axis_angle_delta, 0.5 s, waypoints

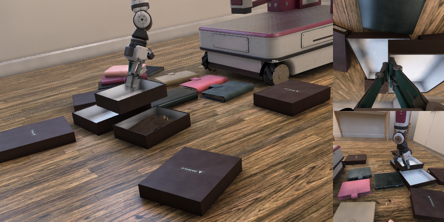R 934 32 129, 42 8 -90, -16 99 2, 2. Camera 1501 1329 522, -45 -82 -35, -85 52 -12

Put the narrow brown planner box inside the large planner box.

position: 4.0 -10.2 -1.6; rotation: 0.27 -0.73 0.63 0.6; gripper: 0.0
